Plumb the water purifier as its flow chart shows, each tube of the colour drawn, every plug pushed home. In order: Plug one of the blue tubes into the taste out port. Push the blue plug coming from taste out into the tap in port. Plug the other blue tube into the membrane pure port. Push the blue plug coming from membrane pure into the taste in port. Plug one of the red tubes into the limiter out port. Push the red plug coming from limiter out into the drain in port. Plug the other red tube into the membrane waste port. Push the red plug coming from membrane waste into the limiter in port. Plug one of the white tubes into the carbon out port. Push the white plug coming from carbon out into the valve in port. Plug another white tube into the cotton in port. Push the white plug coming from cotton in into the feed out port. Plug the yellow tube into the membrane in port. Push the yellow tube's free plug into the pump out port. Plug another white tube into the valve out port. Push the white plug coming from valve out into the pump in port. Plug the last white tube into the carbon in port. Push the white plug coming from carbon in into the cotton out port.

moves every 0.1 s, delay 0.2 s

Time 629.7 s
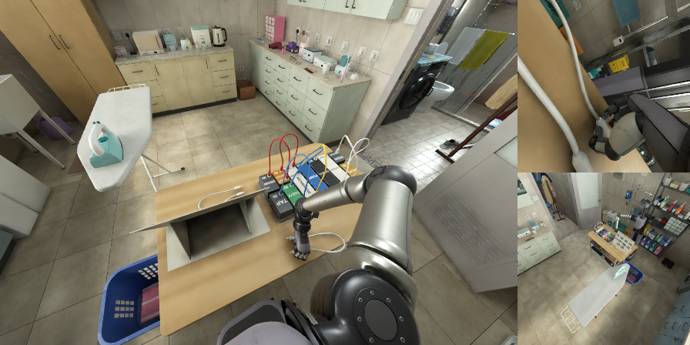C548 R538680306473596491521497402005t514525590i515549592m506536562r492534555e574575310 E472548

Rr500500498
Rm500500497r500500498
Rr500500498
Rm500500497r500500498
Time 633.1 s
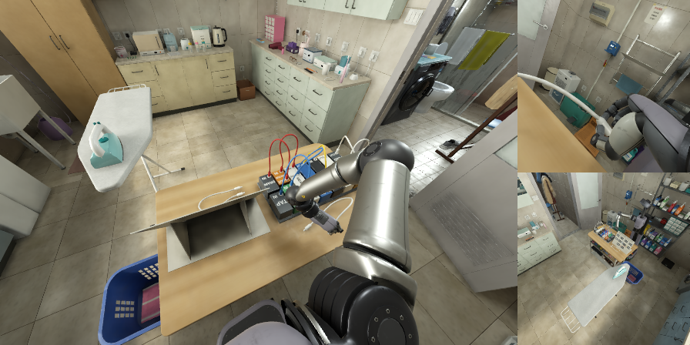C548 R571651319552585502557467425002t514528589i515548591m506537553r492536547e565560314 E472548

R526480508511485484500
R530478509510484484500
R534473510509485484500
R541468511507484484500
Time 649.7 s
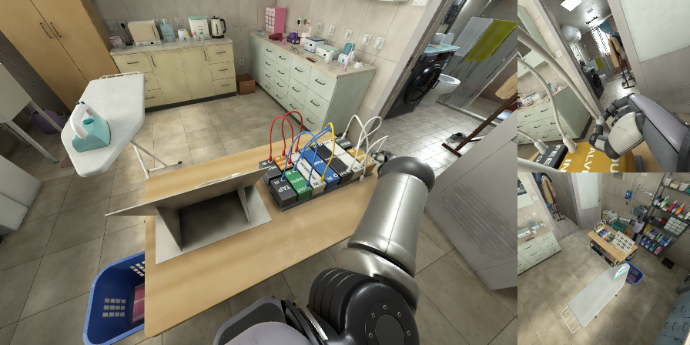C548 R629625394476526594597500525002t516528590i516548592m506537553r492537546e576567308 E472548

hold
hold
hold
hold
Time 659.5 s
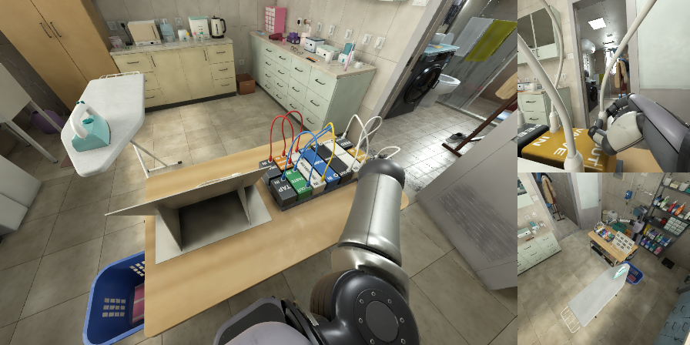C548 R630632393491545589591467525000t522533588i515551593m506537553r492537547e569573313 E472548

Rt500496500i499503499
R499499499t496492503i499504499m500499504r500498503
Rt494494502i500503499m500498506r500499504
Rt494496502i500501499m500499507r500499504
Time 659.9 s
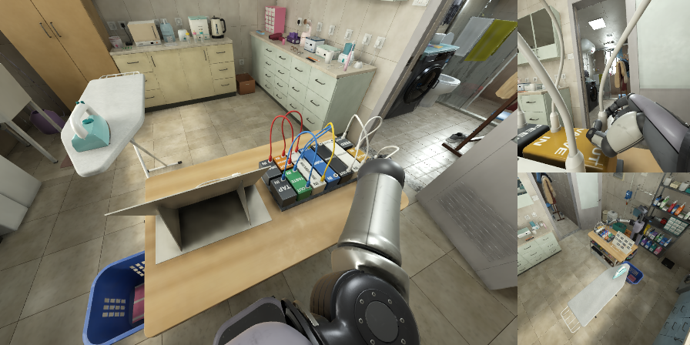C548 R629632393491544589591467525005t522529588i514555592m506537553r492536547e569573313 E472548

Rt496498501m500500505r500499505
Rt497497501i500501500m500501504
R501496494r500499503
R502494489
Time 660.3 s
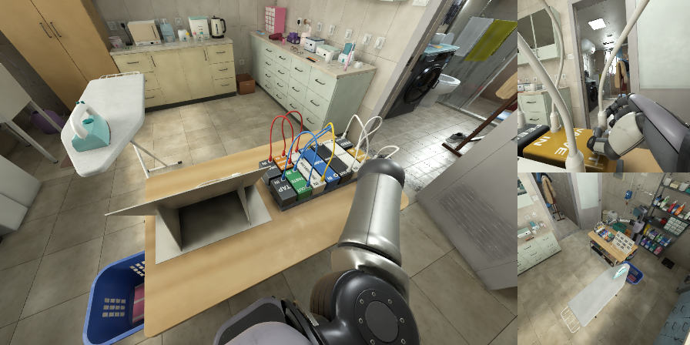C548 R629632392491544589591467525011t516523590i514557591m506536561r492534553e569573313 E472548

R503491485
R503491485
R502493489
hold
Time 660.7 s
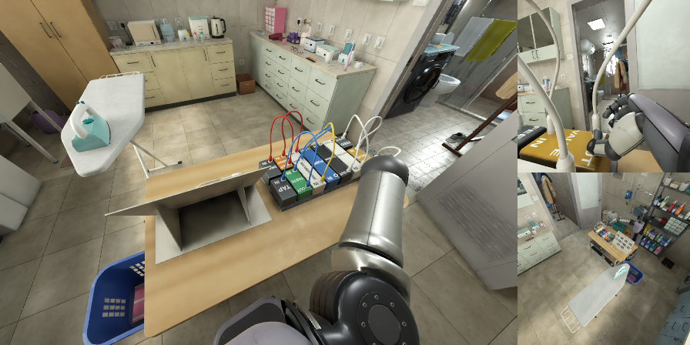C548 R630631389491544589591467525014t514521591i514558592m506537562r492534555e569571313 E472548

hold
hold
hold
hold
hold
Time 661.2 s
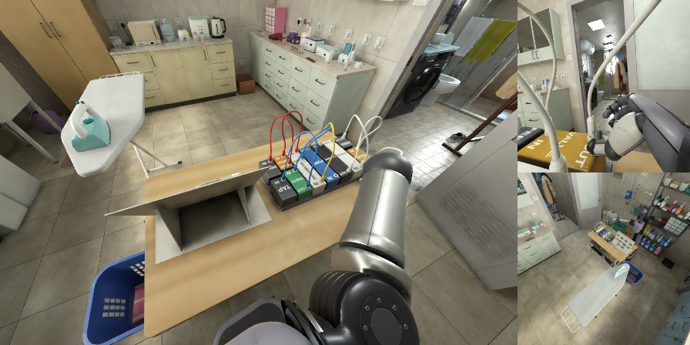C548 R631630387491544589591467525014t514521591i514558592m506537562r492534555e569568313 E472548

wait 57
R499499500499500504500
R499499501499500509500
R499499502498500515500
R499498503498500519500
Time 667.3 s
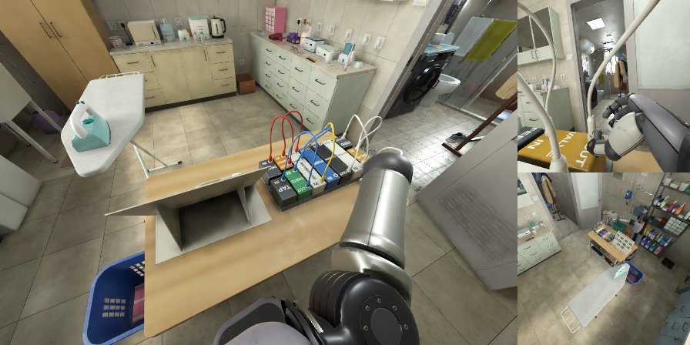C548 R631630387490545589592470525014t514521591i514558592m506537562r492534555e569568313 E472548

R499499505497499519500
R498499507498499516500
R498500509498500510500
R496501510499500505500
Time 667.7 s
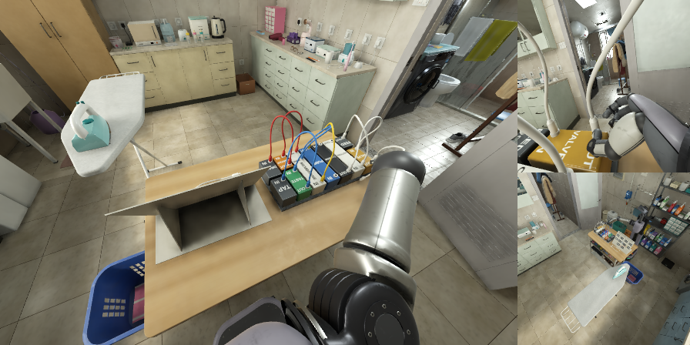C548 R630630389481544588596490526014t514521591i514558592m506537562r492534555e572565311 E472548

R497500507
R498500503
R499499500
Rt500504500i500496500
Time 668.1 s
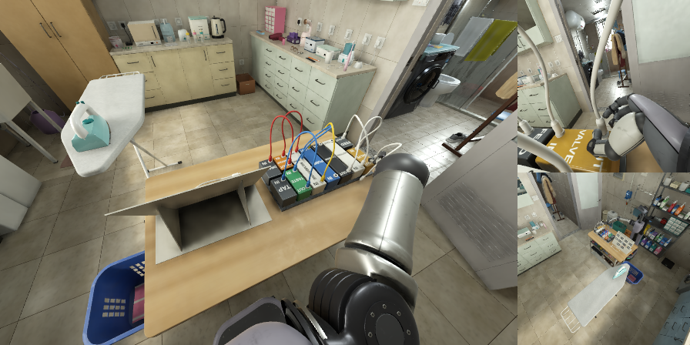C548 R629630392478544587596497526014t514521591i514558592m506537562r492534555e574566310 E472548

Rt500505500i500495500
Ri500495500
Ri500495500
Rt500502500i501495500
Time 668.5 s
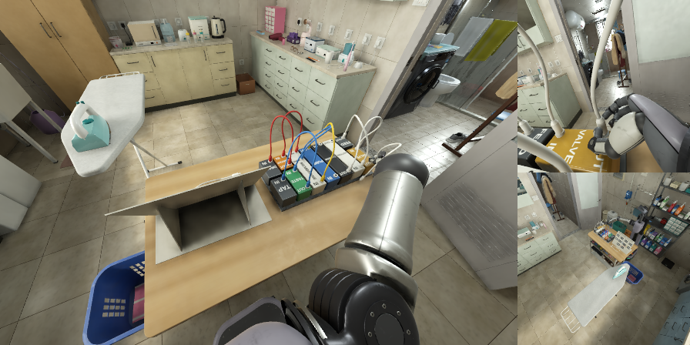C548 R629630392478544587596497526008t514525591i515554592m506537562r492534555e574566310 E472548

Ri501495500
Ri500500499
Rt500501498i500497498
Rt501505496i501493496m500500497r500500498
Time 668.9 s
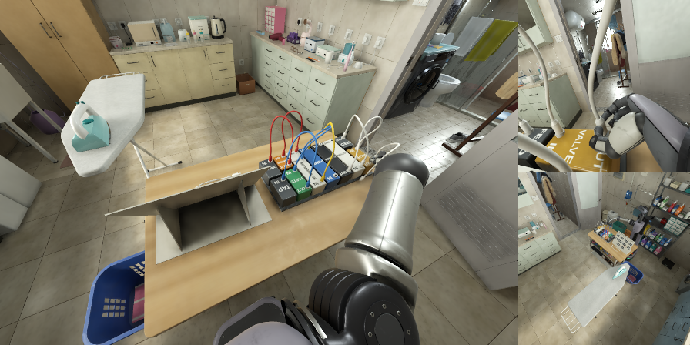C548 R629630392478544587596497526004t514526591i515550592m506537562r492534555e574566310 E472548

Rt501508495i502491495
Rt501508497r500500497
R499498500496500501500t501509496i502490495m500500497
R499498501492500501500r500500498
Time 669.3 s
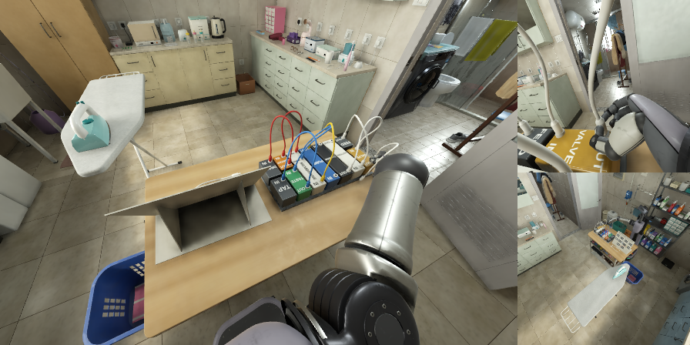C548 R629630392478544587596497526004t515527590i516549591m506537560r492534554e573566310 E472548

R499498502492500501500m500500497r500500498
Rt501509496m500500497r500500498
hold
Rm500500498r500500498
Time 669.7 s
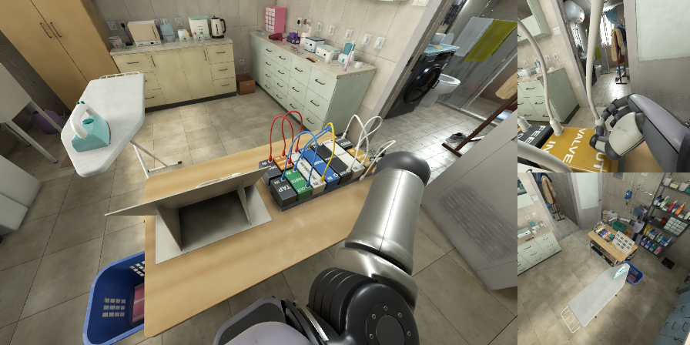C548 R629630393477550584596500527003t515527590i516549592m506537556r492534551e573565310 E472548

hold
hold
Rm500501499r500501499
hold
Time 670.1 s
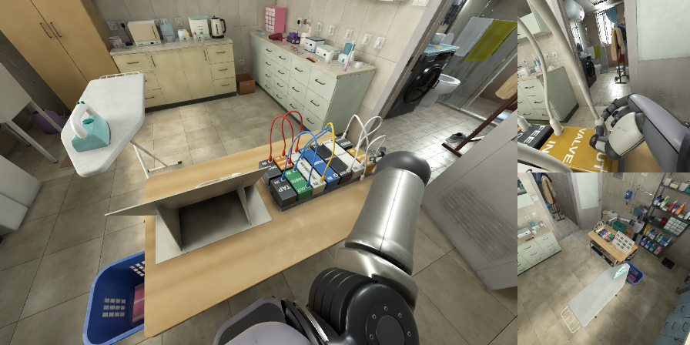C548 R629630393477550583596500527003t515527590i516549592m506537554r492534549e573565310 E472548

hold
R498500499501500498500t502512495i502488493r500501499
R498502499501500496500t503520489i503481486
R498504499501500494500t504525484i506477481
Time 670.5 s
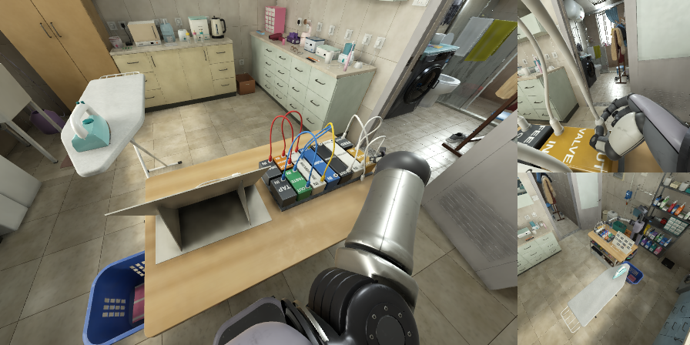C548 R629630393477550583596500527004t514527590i516549592m506538553r492535548e573565310 E472548

R499506498501500494500t504525483i506477480
R499507498501500494500t504526483i506476480
R500508497501500495500r499501500
R500509498501500495500
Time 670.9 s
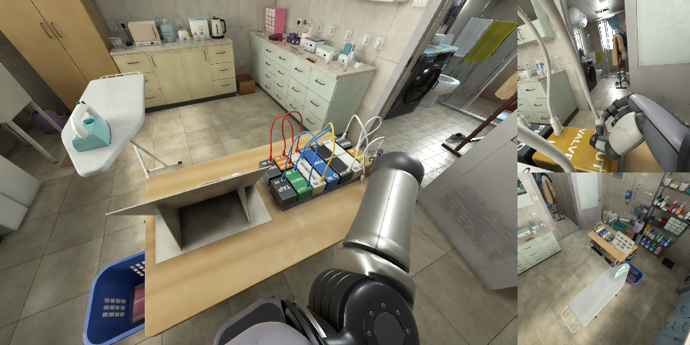C548 R630630393480549585596493527004t515527590i516549592m506538553r492536547e572566311 E472548

R500510498500501496500
R500509500500501496500
R499509501500501496500
R498509502500500496500
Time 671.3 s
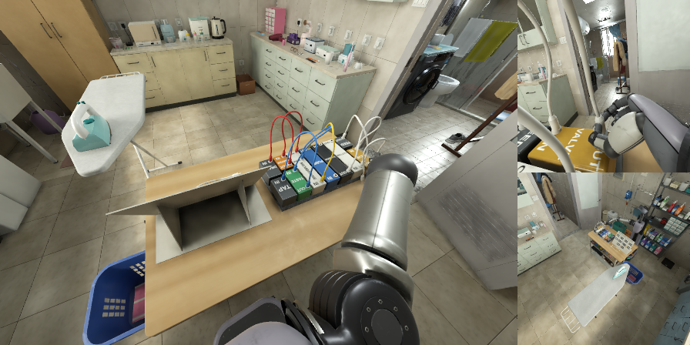C548 R630631393483549586596487527003t518528591i515549592m506538553r491536547e571568312 E472548

R498510501500500496500
R498510500500500497500
R498510499500500497500
R498508499500500498500
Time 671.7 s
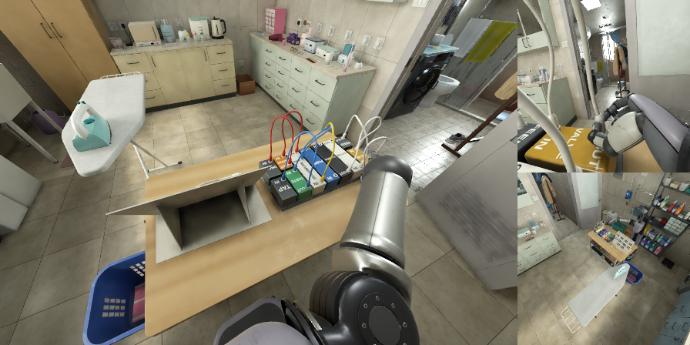C548 R630632393485548586595482526002t520529591i515549592m506538553r491536547e571570313 E472548

R498507499499500498500
hold
R499507500499500499500
R498507499499500498500
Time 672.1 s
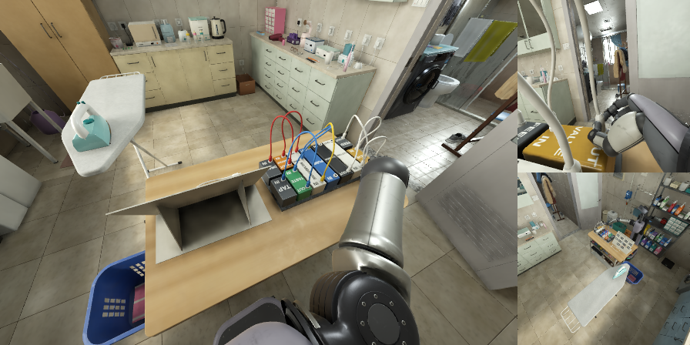C548 R630633393487548587594479526002t520530591i515550592m506538553r491536547e570572313 E472548

R498507499500500497500
R497507498500501496500
R497507498500501496500
hold
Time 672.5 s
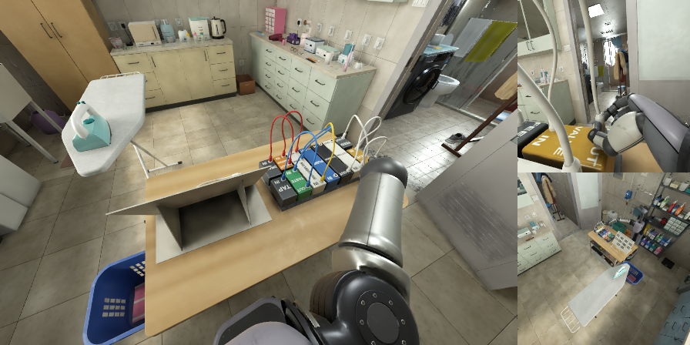C548 R630633393488548587593476526001t521530591i515550592m506538553r491536547e570572314 E472548

hold
hold
R498502499499500500500
R498498499500500500500t499518488i505479486
Rt499507496i502492496
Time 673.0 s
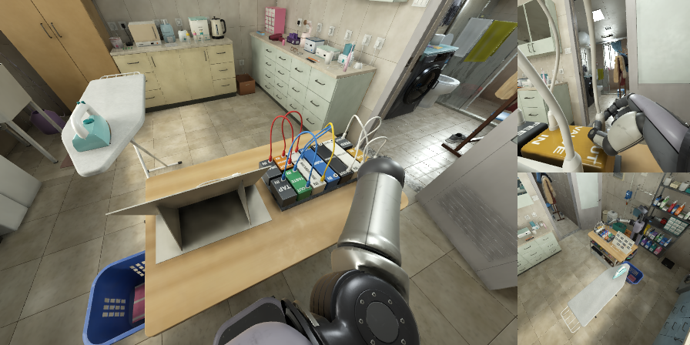C548 R630633393490547588593473525001t521531591i515551592m506538553r491536547e569573314 E472548

R498498499t500499500i500501500
Rt500498500i500502500
Rt500496500i499503500
Rt500496500i499503500
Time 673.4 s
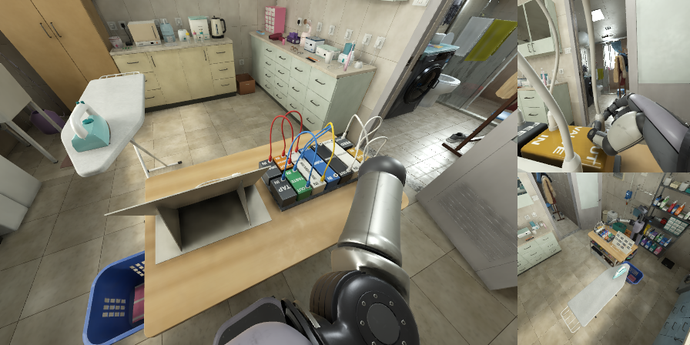C548 R630633392490547588593473525002t521530591i515552593m506538553r491536547e568572313 E472548

Rt497494500i499505499m500499504r500499503
Rt495495500m500499506r500499504
Rt495497500i500501499m500499506r500499504
Rt496499500m500500505r501499504
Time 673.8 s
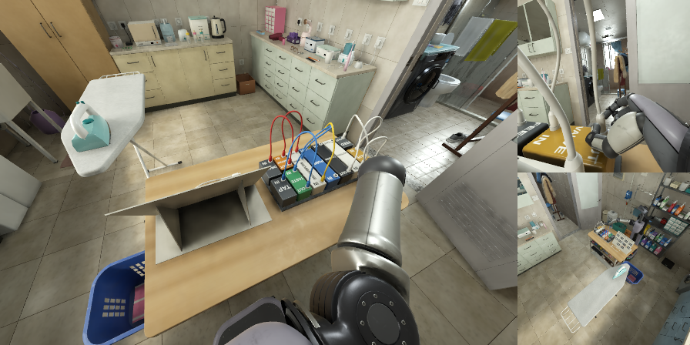C548 R629633392490547588593473525010t520525591i514557592m506537555r491536549e568572313 E472548

R500498498t498499500r501499504
R501497495500499501500
R503496490500499503500t499499500r500499502
R509495481500498507500e508491494
